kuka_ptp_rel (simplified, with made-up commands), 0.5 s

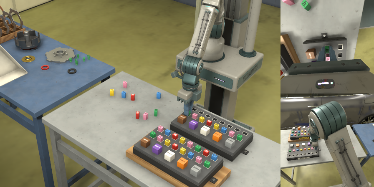R joints -32 34 -14 107 12 40 104, 518 175 59, 0 -1 -100, -100 4 0, 12. Torso joints 426. Camera 1736 888 1107, -64 -51 -57, -62 78 0

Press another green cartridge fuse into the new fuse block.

PTP_REL {A1 -0.03, A2 -0.01, A3 -0.03, A4 -0.03, A5 -0.04, A6 0.09, A7 0.01}
GRIP(27.2)
